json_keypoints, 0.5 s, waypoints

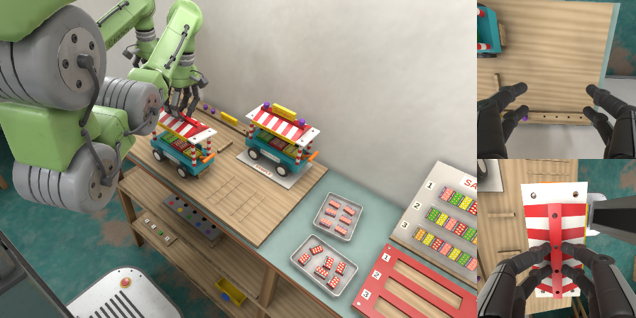R 438 16 201, -16 0 -99, -99 -3 16, 10, tips 19 -13 147, 18 13 147, -18 13 147, -18 -13 147. L 524 259 171, 0 0 -100, -3 100 0, 82, tips 18 49 147, 18 -49 147, -18 -50 146, -18 49 147. Base. Camera -24 -585 732, 56 46 -69, 66 -75 4
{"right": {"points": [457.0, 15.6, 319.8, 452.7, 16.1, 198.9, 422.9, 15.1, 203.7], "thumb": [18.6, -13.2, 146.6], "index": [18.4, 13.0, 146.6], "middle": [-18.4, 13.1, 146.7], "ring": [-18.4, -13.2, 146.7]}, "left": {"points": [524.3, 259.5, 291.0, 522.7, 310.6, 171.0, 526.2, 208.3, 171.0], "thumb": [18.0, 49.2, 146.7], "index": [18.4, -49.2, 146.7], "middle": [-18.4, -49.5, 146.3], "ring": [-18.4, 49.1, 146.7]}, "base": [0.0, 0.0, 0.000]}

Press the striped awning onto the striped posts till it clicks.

{"right": {"points": [432.9, 15.0, 331.9, 440.3, 16.2, 211.7, 420.3, 15.8, 212.1], "thumb": [18.6, 5.4, 138.0], "index": [18.4, -13.0, 133.4], "middle": [-18.4, -13.8, 132.6], "ring": [-18.4, 13.8, 132.8]}, "left": {"points": [524.5, 259.5, 291.0, 522.9, 310.9, 170.9, 526.4, 208.0, 171.0], "thumb": [18.1, 48.6, 146.7], "index": [18.4, -49.6, 146.7], "middle": [-18.4, -49.0, 146.3], "ring": [-18.4, 48.7, 146.7]}}
